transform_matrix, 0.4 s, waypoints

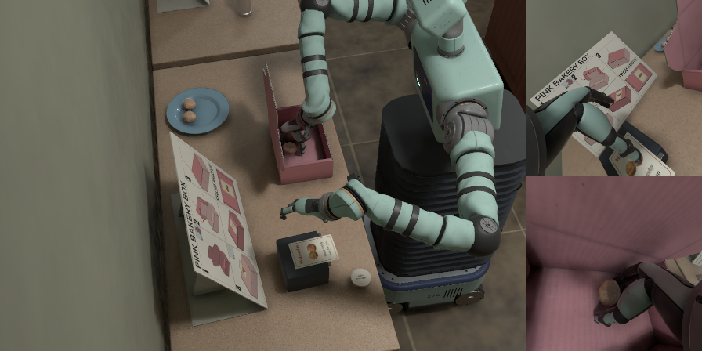R 486 9 22, -5 16 -99, 75 -64 -14, 54, tips 12 6 105, 18 73 106, 4 73 106. L 506 366 181, 4 -24 -97, -96 26 -10, 81, tips 13 10 103, 18 -89 104, 3 -90 105. Base. Camera 643 1239 1496, -3 -61 -79, -99 12 -6
right matrix: 0.657 0.752 -0.046 0.486 0.748 -0.644 0.159 0.009 0.090 -0.139 -0.986 0.022; gripper: 0.054; thumb: 0.012 0.006 0.105; index: 0.018 0.073 0.106; middle: 0.004 0.073 0.106
left matrix: -0.279 -0.959 0.039 0.506 -0.936 0.263 -0.236 0.366 0.216 -0.102 -0.971 0.181; gripper: 0.081; thumb: 0.013 0.010 0.103; index: 0.018 -0.089 0.104; middle: 0.003 -0.090 0.105
base: 0.000 0.000 0.000

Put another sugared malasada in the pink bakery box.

right matrix: 0.657 0.752 -0.046 0.486 0.748 -0.644 0.159 0.009 0.091 -0.139 -0.986 0.038; gripper: 0.057; thumb: 0.012 0.004 0.105; index: 0.018 0.074 0.106; middle: 0.004 0.074 0.106
